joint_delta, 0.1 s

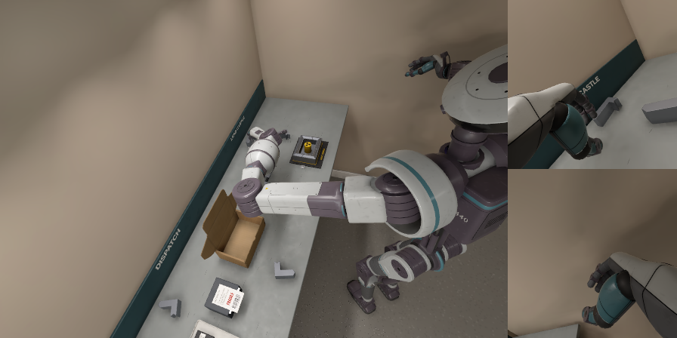R joints 45 94 -47 132 21 -49 149, 612 -437 367, 72 44 -54, 53 -85 0, 42, tips 22 27 153, 34 90 154, 9 89 154. L joints 72 52 -84 89 16 -53 84, 833 363 94, 31 9 -95, -90 -28 -33, 44, tips 21 -26 153, 33 -90 155, 9 -90 155. Torso joints 564. Base. Camera -244 632 1204, 63 -12 -77, -38 -91 -17

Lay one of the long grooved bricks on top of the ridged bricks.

R500501500500499502501499t500500500i500500500m500500500 L496449518448476412545500t500500500i500501500 B500500500
